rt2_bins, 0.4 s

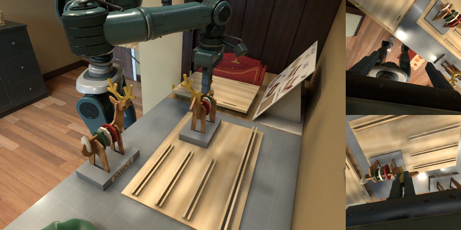R 429 -347 243, 0 0 -100, -38 -93 0, 6. L 284 -51 374, 0 0 -100, 0 -100 0, 110. Base. Camera 373 -945 543, -5 83 -56, 100 8 2

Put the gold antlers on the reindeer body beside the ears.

0 128 128 126 128 128 128 255 128 128 128 128 128 128 0 128 128 128
